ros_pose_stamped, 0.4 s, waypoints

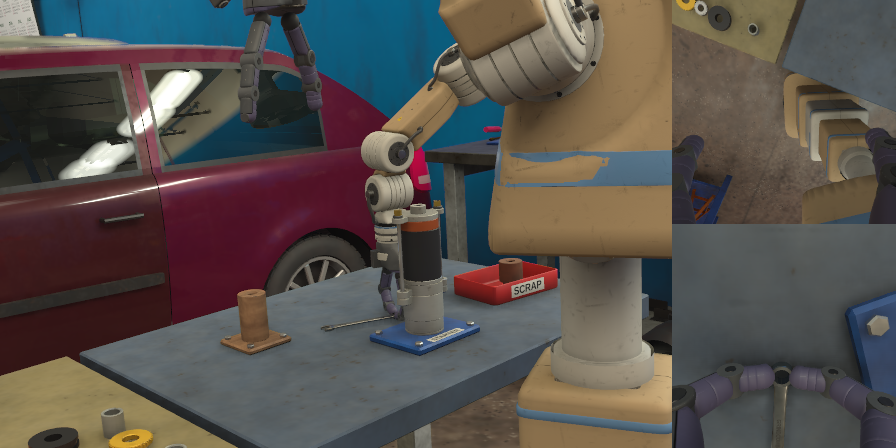R 407 -295 -2, 0 1 -100, -69 72 1, 10, tips 0 -15 129, 0 12 130. L 301 240 426, 0 0 -100, 0 -100 0, 126, tips 0 75 146, 0 -74 147. Base. Camera -159 1047 470, 44 -88 -19, -90 -43 -7
right_pose: {position: {x: 0.4074, y: -0.2952, z: -0.0021}, orientation: {x: -0.373, y: 0.928, z: 0.004, w: 0.001}}
right_gripper: {position: 0.0098}
right_thumb: {thumb_x: 0.0000, thumb_y: -0.0149, thumb_z: 0.1294}
right_index: {index_x: 0.0000, index_y: 0.0115, index_z: 0.1301}
left_pose: {position: {x: 0.3009, y: 0.2396, z: 0.4260}, orientation: {x: -1.000, y: 0.000, z: 0.000, w: 0.001}}
left_gripper: {position: 0.1261}
left_thumb: {thumb_x: 0.0000, thumb_y: 0.0746, thumb_z: 0.1460}
left_index: {index_x: 0.0000, index_y: -0.0741, index_z: 0.1465}
base: {forward: 0.0000, left: 0.0000, turn_left: 0.000}

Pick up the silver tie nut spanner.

right_pose: {position: {x: 0.4071, y: -0.2953, z: -0.0024}, orientation: {x: -0.374, y: 0.928, z: 0.004, w: 0.000}}
right_gripper: {position: 0.0206}
right_thumb: {thumb_x: 0.0000, thumb_y: -0.0221, thumb_z: 0.1302}
right_index: {index_x: 0.0000, index_y: 0.0191, index_z: 0.1304}
left_pose: {position: {x: 0.3010, y: 0.2395, z: 0.4259}, orientation: {x: -1.000, y: 0.000, z: 0.001, w: 0.000}}
base: {forward: 0.0000, left: -0.0001, turn_left: 0.000}
